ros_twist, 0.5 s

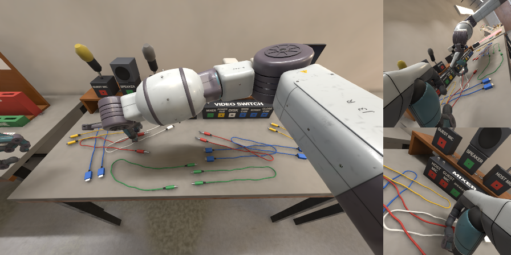R 643 256 26, -1 0 -100, 99 17 -1, 0, tips 24 46 133, 28 66 135, 9 56 78. L 488 570 111, 32 -39 -86, -54 67 -50, 14, tips 24 -34 133, 26 -82 136, 8 -54 93. Base. Head 0 45. Camera 246 0 482, 71 0 -71, 0 -100 0

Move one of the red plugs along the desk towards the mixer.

right_twist: {linear: {x: 0.014, y: 0.008, z: -0.048}, angular: {x: 0.00, y: -0.01, z: 0.26}}
right_gripper: {position: 0.001}
right_thumb: {thumb_x: 0.000, thumb_y: 0.000, thumb_z: 0.000}
right_index: {index_x: 0.000, index_y: 0.000, index_z: 0.000}
right_middle: {middle_x: 0.000, middle_y: 0.000, middle_z: 0.000}
left_twist: {linear: {x: 0.000, y: 0.000, z: 0.000}, angular: {x: 0.00, y: 0.00, z: 0.00}}
left_gripper: {position: 0.014}
left_thumb: {thumb_x: 0.000, thumb_y: 0.000, thumb_z: 0.000}
left_index: {index_x: 0.000, index_y: 0.000, index_z: 0.000}
left_middle: {middle_x: 0.000, middle_y: 0.000, middle_z: 0.000}
cmd_vel: {linear: {x: 0.000, y: 0.000}, angular: {z: 0.000}}
head: {pan: 0.00, tilt: 0.00}
